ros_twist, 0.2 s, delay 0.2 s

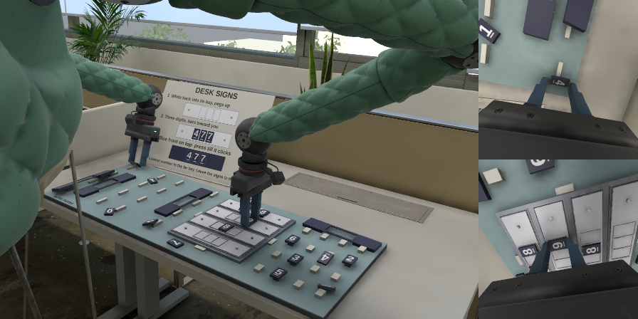R 555 -382 40, 0 1 -100, -86 51 0, 33. L 924 12 33, -25 14 -96, 50 87 0, 42. Camera -483 -435 560, 94 8 -34, 9 -100 3

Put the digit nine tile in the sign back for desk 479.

right_twist: {linear: {x: 0.000, y: 0.001, z: 0.000}, angular: {x: 0.00, y: 0.00, z: 0.00}}
right_gripper: {position: 0.048}
left_twist: {linear: {x: 0.001, y: 0.000, z: -0.002}, angular: {x: 0.00, y: 0.00, z: 0.00}}
left_gripper: {position: 0.029}
